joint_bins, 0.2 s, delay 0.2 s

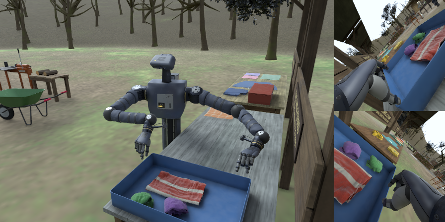R joints 77 20 -86 101 29 -91 89, 596 -26 939, 21 -2 -98, 96 -17 21, 22, tips 15 21 124, 15 73 126, 7 43 74, -10 41 66, -21 39 59. L joints 62 65 -63 51 145 -50 -88, 653 511 942, 47 -19 -86, -66 58 -49, 62, tips 15 6 124, 15 -99 125, 6 -43 74, -10 -40 66, -22 -39 59. Torso joints 665. Base. Camera 1658 340 1616, -92 -20 -34, -20 98 -2

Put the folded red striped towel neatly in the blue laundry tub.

130 105 131 91 141 130 122 35 128 127 128 128 127 127 128 128 128 128 128 128 128 128 128 129 128 128 128 127 128 129 164 128 128 128 128 128 128 128 128 128 128 128 128 128 128 128 126 128 128 128
